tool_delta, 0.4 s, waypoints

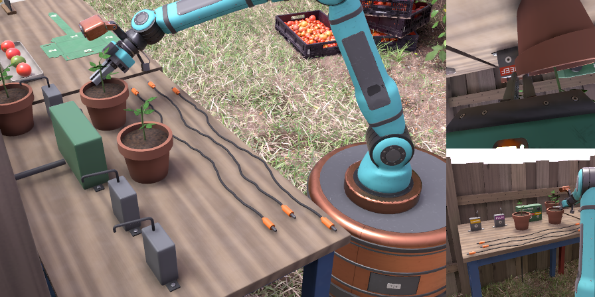R -400 743 1467, -72 55 -43, 52 1 -85, 10. Camera 1661, -1 57 82, 100 2 0

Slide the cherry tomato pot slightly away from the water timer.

R500499500500500500511
